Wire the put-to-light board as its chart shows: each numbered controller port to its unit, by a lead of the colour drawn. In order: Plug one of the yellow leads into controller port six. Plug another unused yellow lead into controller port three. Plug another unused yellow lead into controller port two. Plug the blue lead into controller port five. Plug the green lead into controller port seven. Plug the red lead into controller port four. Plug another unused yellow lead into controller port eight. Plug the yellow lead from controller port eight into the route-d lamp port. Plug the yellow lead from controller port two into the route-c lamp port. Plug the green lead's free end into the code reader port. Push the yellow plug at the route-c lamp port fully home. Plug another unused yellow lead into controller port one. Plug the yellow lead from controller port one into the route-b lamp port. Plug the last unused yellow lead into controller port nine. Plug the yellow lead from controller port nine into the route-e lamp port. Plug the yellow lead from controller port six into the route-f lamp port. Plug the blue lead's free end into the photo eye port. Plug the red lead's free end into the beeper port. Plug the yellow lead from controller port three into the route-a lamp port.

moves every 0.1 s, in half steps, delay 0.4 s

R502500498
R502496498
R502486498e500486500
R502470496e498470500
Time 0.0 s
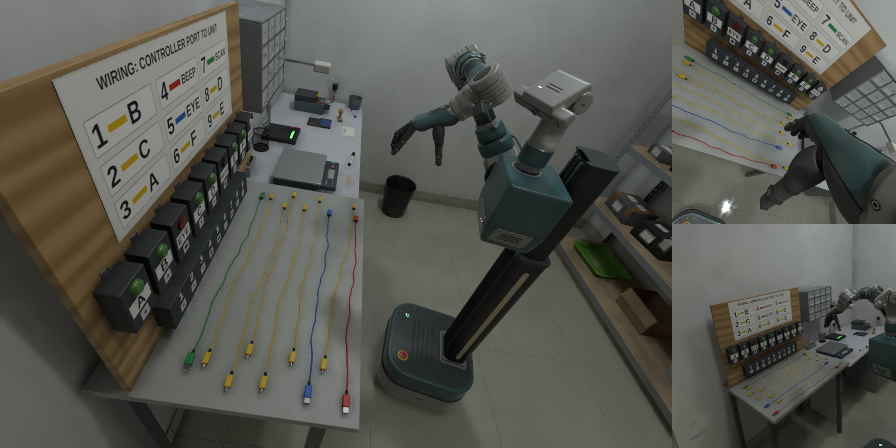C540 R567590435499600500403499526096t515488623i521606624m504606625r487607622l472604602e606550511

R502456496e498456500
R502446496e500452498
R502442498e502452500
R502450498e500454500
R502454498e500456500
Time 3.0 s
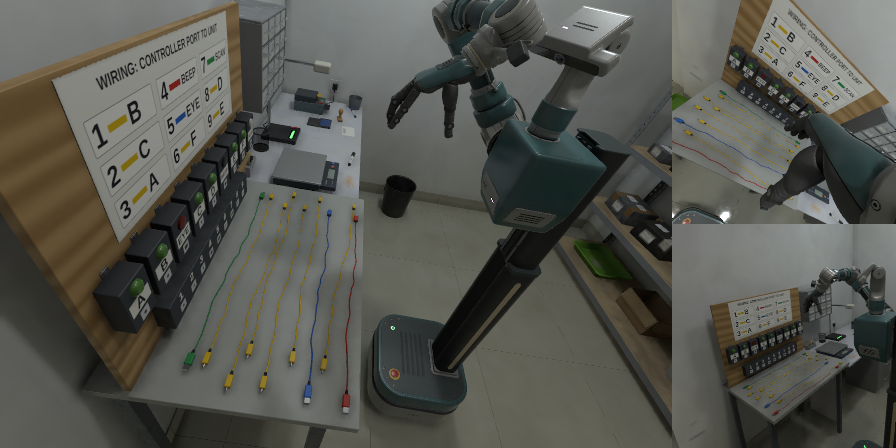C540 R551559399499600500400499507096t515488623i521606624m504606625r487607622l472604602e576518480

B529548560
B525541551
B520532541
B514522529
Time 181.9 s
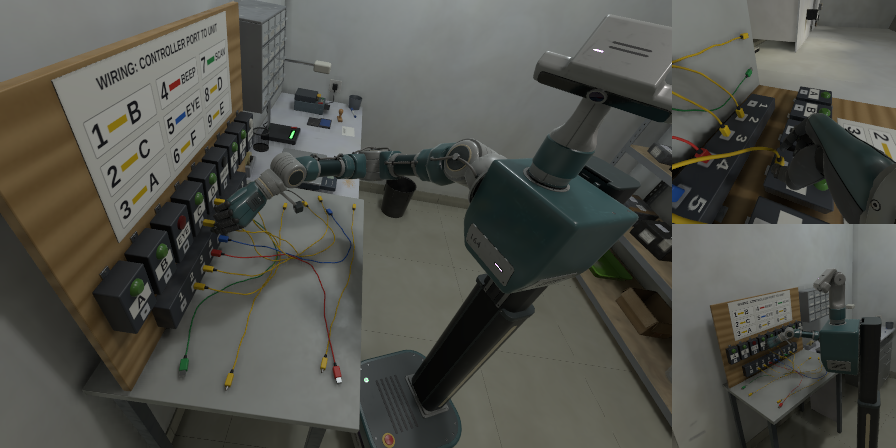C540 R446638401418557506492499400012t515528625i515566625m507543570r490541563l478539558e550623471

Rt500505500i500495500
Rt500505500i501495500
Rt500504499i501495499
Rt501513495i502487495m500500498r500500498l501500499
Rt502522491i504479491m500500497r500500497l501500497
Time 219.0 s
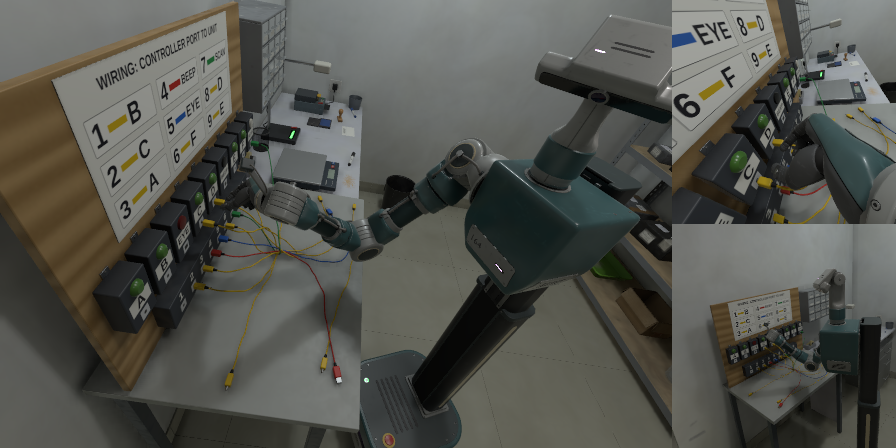C540 R451625405422562507508500600011t515529624i515565625m506544574r491540566l479539560e542649410

R495500484500498500500
R489502473
R489512473
R495520484
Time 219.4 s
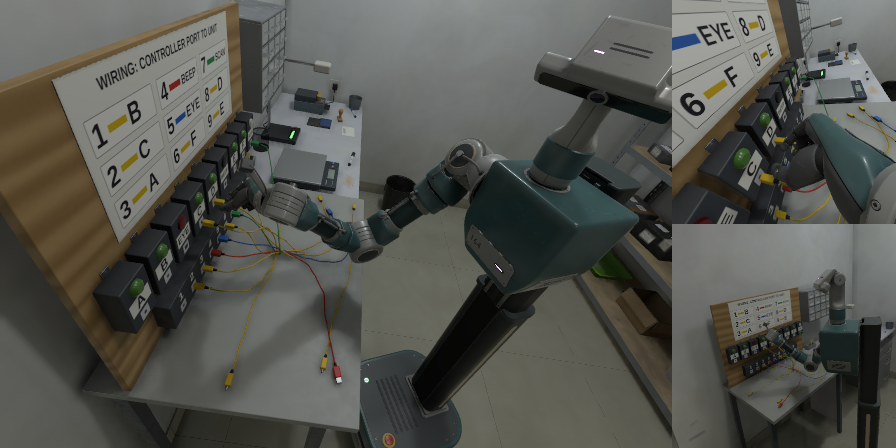C540 R451624405422562507508500600011t515529624i515565625m506544574r491540566l479539560e542649410

R500520494
R502514498
R502510498
R504506498
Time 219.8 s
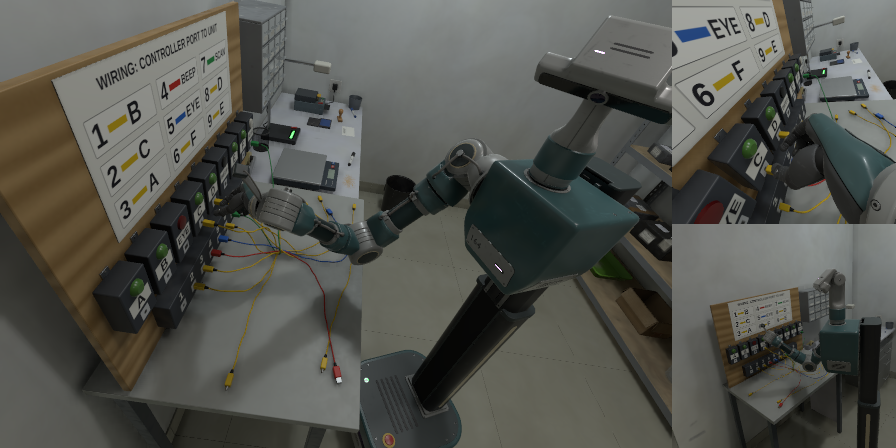C540 R449626401422562506507500600011t515529624i515565625m506544574r491540566l479539560e541648407

R504502498
R504500500
R502500500
R502500500
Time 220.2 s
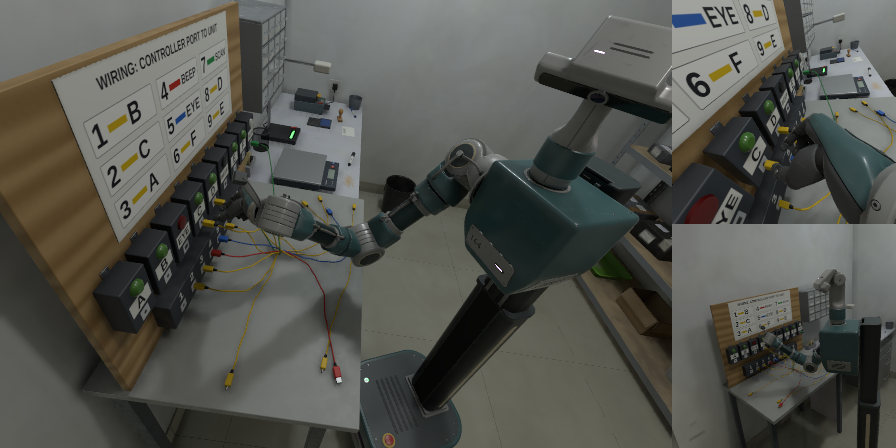C540 R449630401422562506507500600011t515529624i515565625m506544574r491540566l479539560e543649407

hold
hold
R500510498
R496524498
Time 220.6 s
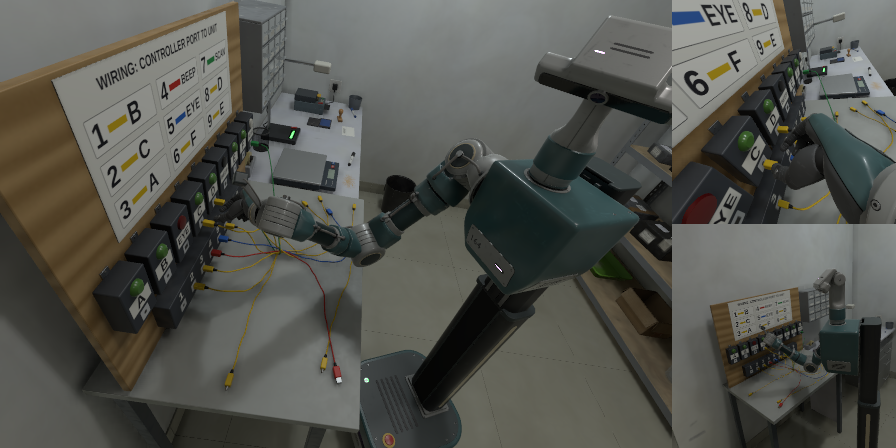C540 R449630401422562506507500600011t515529624i515565625m506544574r491540566l479539560e543649407

R494532498
R496532500
R498526500
R498518500
R500508498
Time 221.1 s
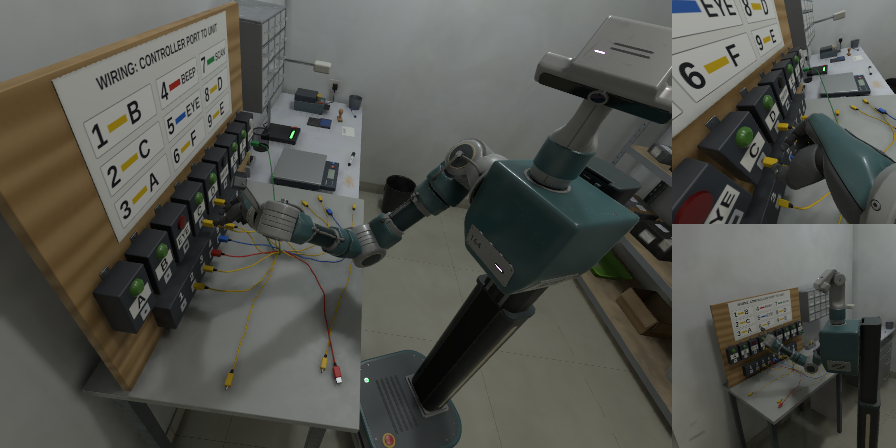C540 R448634401422562506507500600011t515529624i515565625m506544574r491540566l479539560e545650407

hold
hold
hold
R502500498t500505500i500496500
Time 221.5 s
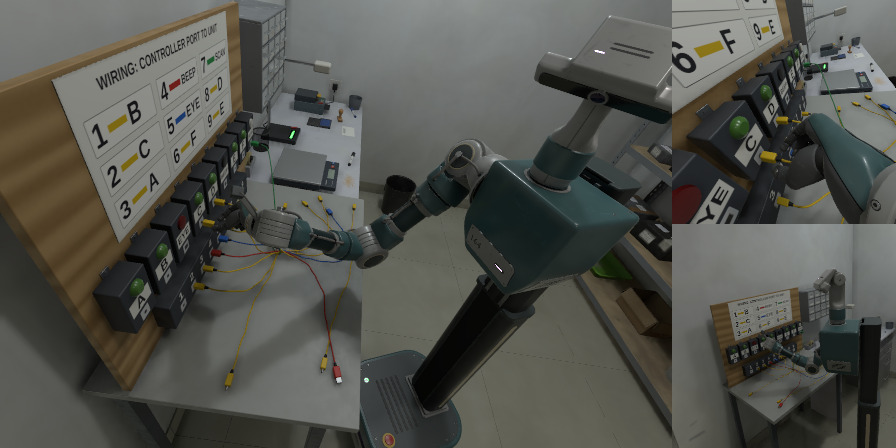C540 R447638401422562506507500600011t515529624i515565625m506544574r491540566l479539560e546651407

R500502498
hold
Rt500505500i501496500
Ri500496500
hold
R500498498t500504499i500497499
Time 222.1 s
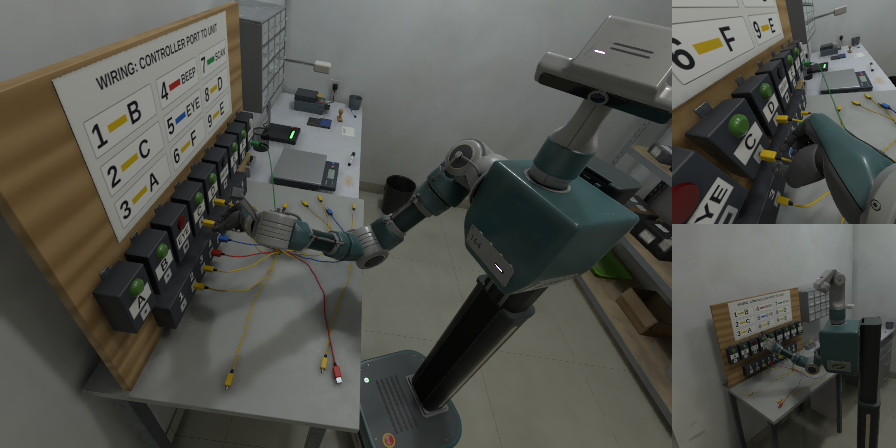C540 R446639401422562506507500600005t515533624i515562625m506544574r491540566l479539560e546651407

R496496498t501512496i502489496m500500498r499500498l500501498
R494496498t501510496i502491497m500500497r500500497l500500497
R492496498t501506498i501494498
Rt502506498i501493498m500500497r500500497l500500497
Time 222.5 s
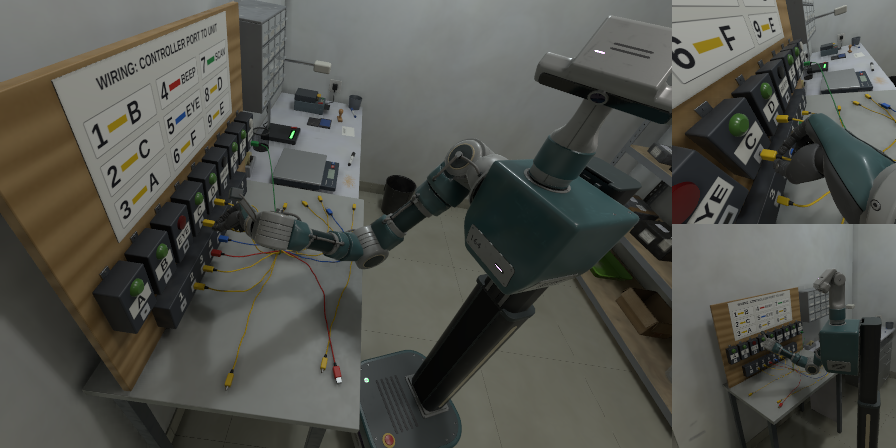C540 R446639401422562506507500600000t515536625i516559625m506544574r491540566l479539560e546651407

Rt502508498i501492498m500500497
Rt502509497i501491497m500500497
Rt502510496i502490496m500500497r500501499l500501499
Rt502512496i502488496r500501499
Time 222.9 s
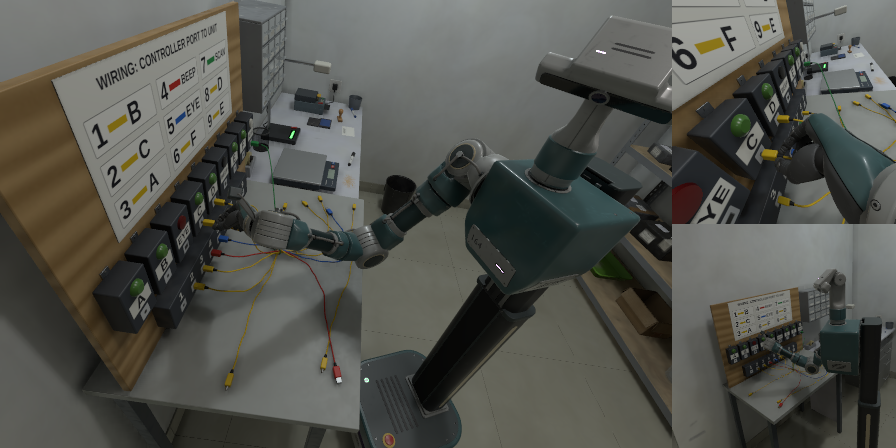C540 R446639401422562506508500600000t514539623i516557625m506544572r490540563l479539557e545651407

Ri502487496
R494498496t503514495i503486495r500501499l501500499
R490498495
R488500495t503516494i503483493m500500499r500501499
R486500493e490492505
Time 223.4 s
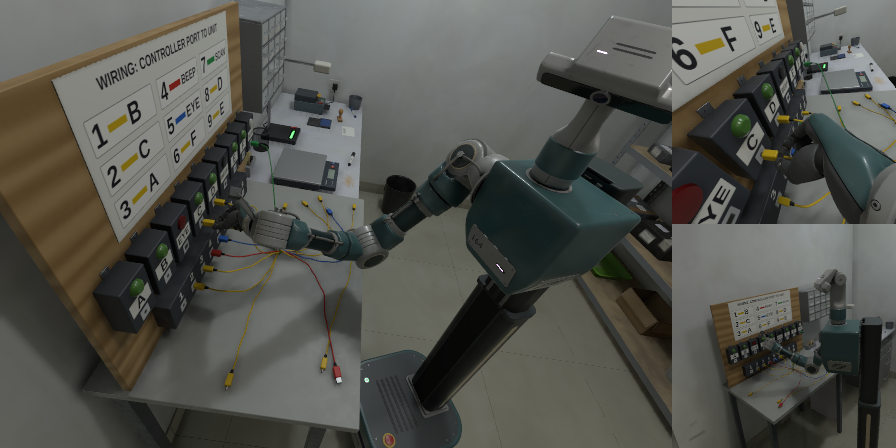C540 R446639401422562506508500600000t514540623i516557625m506544568r490541561l478540555e545651407

R483500491t503517493i503481492r499500499l500501499
R481500491500498502500t504518493i504480492m500500499
R479502491t504519492i504479491m500500498r500500498
R478502491t504520491i503478490l500500499
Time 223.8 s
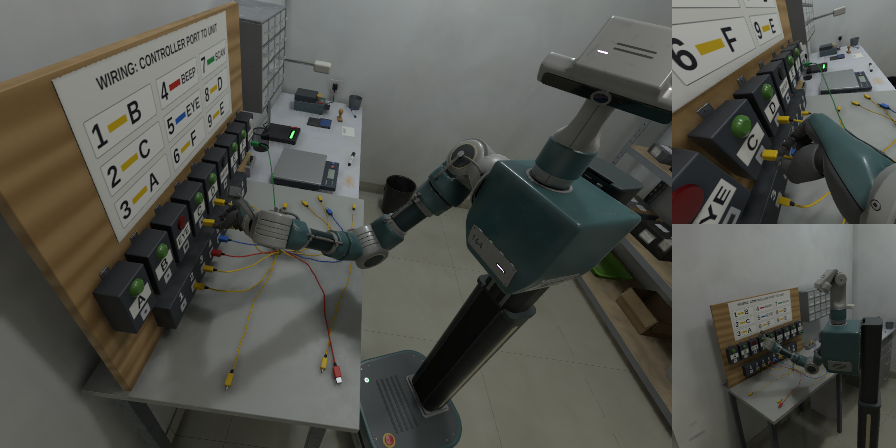C540 R446638401422562506508500600000t513540623i516557625m506544567r490542560l479540554e545650407

Rt503521491i500477490r500501499
Rt504522490i502476489m500500499r500501499l500500499
hold
Rt505524489i504475488m500501499
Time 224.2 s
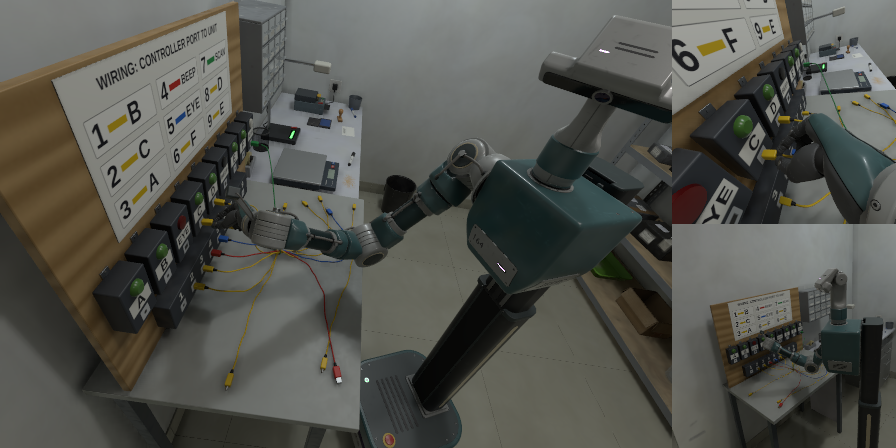C540 R445638400422562507509500600000t515541623i520557625m506544566r490542559l478541553e544650407

Rt505525488i505474487r500500499l500501499
hold
R492500496500498500500t504516493i503482492m500500502r500499501l501500501
R500498498500500500500t503498499i501498498m500497505r500500504l501498504
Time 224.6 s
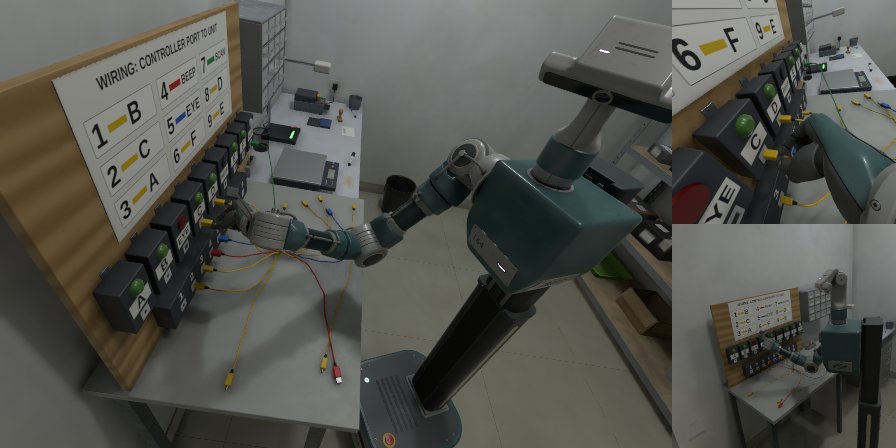C540 R445638400422562507509500600000t513541623i516557625m506544564r490543557l478541552e544649406

R502498498t502486501i499510501m500497507r500498508l501498506
Rt502484501i499512501m500499507l500499503
R502498498t501484502i499512502m500501505l500500502
R504496500t500494501m500501504r500500502l500500502
R516482501i500501500r500500502
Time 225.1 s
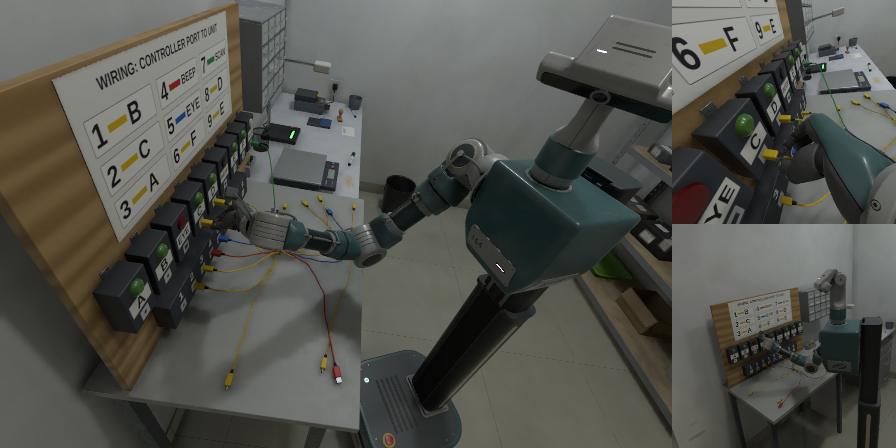C540 R445638400422562507509500600000t514539623i516558624m507543567r490542559l479540554e544649406

R528466497t500502500i500498500
R541454488500494502500l500500501
R547454475502488502500
R544474458504476502500
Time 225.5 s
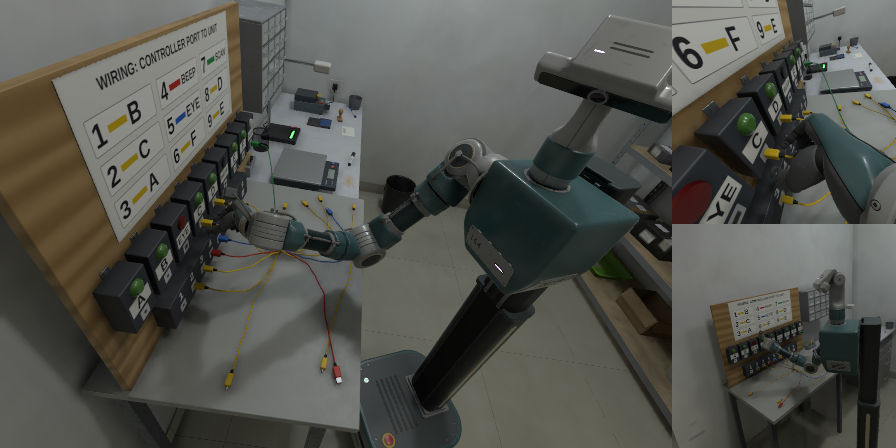C540 R445637400422562507509500600018t515524625i515571626m507543574r490540565l478540558e544650406

R533496444504468504500l501499501e527518515
R525512437504462506500e531520522
R521516439506462508500e532520530
R519524443506460508500e528516543
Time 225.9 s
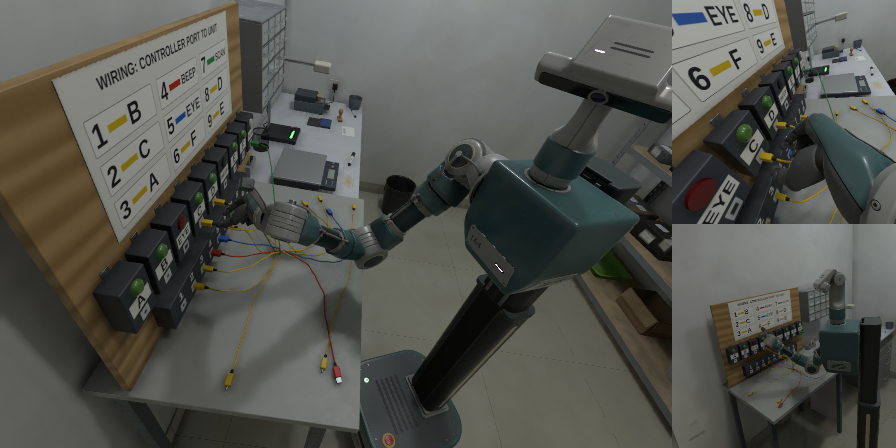C540 R453629395421561501500499600015t515526625i515569626m507543574r490540566l478540559e547651407

R519528445506460508500e527514549
R519532447506462508500e529512547
R519534445508462506500
R517538443510462503500
